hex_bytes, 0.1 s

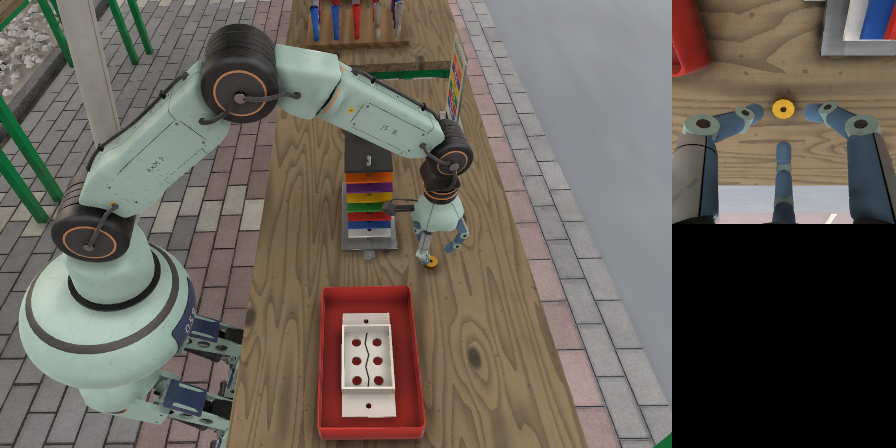R 155 764 634, 0 100 0, 51 0 86, 48, tips 0 -32 147, 28 16 146, -28 16 146. Base. Camera 823, -4 73 68, 100 5 0

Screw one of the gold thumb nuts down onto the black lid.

80A806812800800800A91800800800800800800800800800800800800
